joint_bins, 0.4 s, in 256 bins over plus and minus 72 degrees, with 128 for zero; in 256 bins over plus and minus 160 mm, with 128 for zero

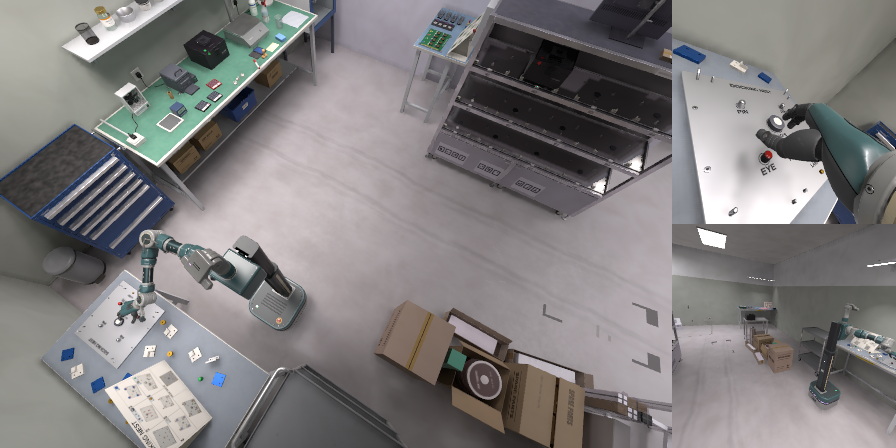R joints 86 85 -111 110 16 -59 106, 516 -483 928, 29 -17 -94, 66 -68 33, 41, tips 55 45 118, 26 103 123, 7 98 129, -10 39 86, -19 39 69. Torso joints 721. Base. Camera 92 603 2585, -36 -21 -91, -51 86 1

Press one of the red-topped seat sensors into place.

128 128 128 128 128 128 128 77 121 153 108 129 139 117 127 144 118 126 185 123 115 180 133 128 128 128 128
